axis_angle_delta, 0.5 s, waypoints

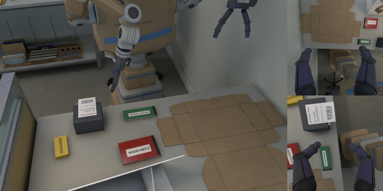R 353 -200 159, -9 -33 -94, -96 27 0, 78, tips 0 -48 146, 0 47 147. L 453 272 350, 26 -17 -95, 0 -98 18, 126, tips 0 75 146, 0 -74 147. Base. Camera 1186 -315 832, -71 21 -67, 31 95 -2

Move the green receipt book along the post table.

right position: 0.0 0.0 0.0; rotation: 0.16 -0.98 -0.08 0.1; gripper: 7.8; thumb: 0.0 0.0 0.0; index: 0.0 0.0 0.0
left position: -0.1 -0.1 0.0; rotation: 0.55 0.84 0.00 0.4; index: 0.0 0.0 0.0
base: -0.1 2.3 8.6
